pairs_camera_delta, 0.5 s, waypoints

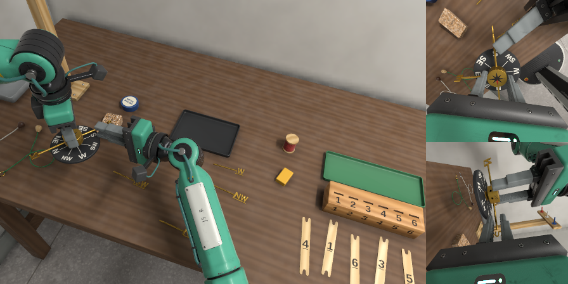R -254 -27 754, -94 -28 18, 4 -65 -76, 14. L -313 -17 724, -7 62 78, 35 75 -56, 40. Camera 782, 7 -62 -78

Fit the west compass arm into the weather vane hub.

R: position x=+48 y=+10 z=-4 rotation rx=-0.7 ry=+0.1 rz=-0.1 grip=+1 | L: position x=+0 y=-1 z=-2 rotation rx=+0.1 ry=-1.6 rz=-2.2 grip=-40
